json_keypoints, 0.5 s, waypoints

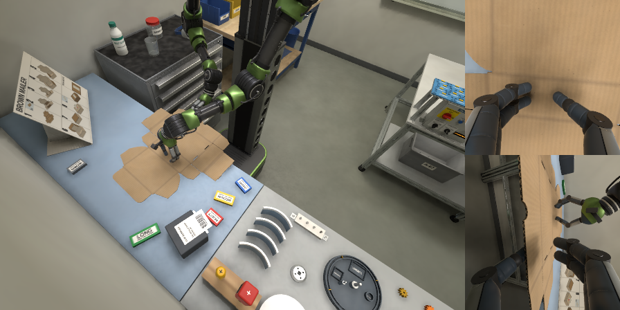R 338 -71 888, 93 11 -35, 35 4 94, 34, tips 0 -26 145, 12 25 147, -12 25 147. L 584 -6 871, 17 4 -99, -5 -100 -5, 32, tips 0 24 145, 12 -25 146, -12 -24 147. Base. Camera 895 521 1711, -49 -29 -82, -59 80 7
{"right": {"points": [225.9, -84.1, 930.0, 328.2, -72.0, 862.7, 346.9, -69.9, 913.3], "thumb": [0.0, -26.4, 145.3], "index": [11.5, 24.7, 146.7], "middle": [-11.5, 24.7, 146.7]}, "left": {"points": [564.5, -10.6, 989.4, 583.0, -31.9, 869.9, 585.8, 19.8, 872.4], "thumb": [0.0, 24.4, 145.1], "index": [11.5, -24.6, 146.2], "middle": [-11.5, -24.3, 146.6]}, "base": [0.0, 0.0, 0.000]}

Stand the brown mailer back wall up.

{"right": {"points": [284.1, -84.8, 1052.2, 367.2, -74.9, 962.1, 397.4, -71.5, 1006.2], "thumb": [0.0, -26.3, 145.7], "index": [11.5, 25.3, 146.1], "middle": [-11.5, 25.3, 146.1]}, "left": {"points": [563.8, -10.9, 983.0, 582.3, -35.5, 863.0, 585.5, 25.5, 866.6], "thumb": [0.0, 32.4, 147.1], "index": [11.5, -25.0, 146.3], "middle": [-11.5, -26.4, 146.6]}, "base": [0.0, -0.1, 0.000]}
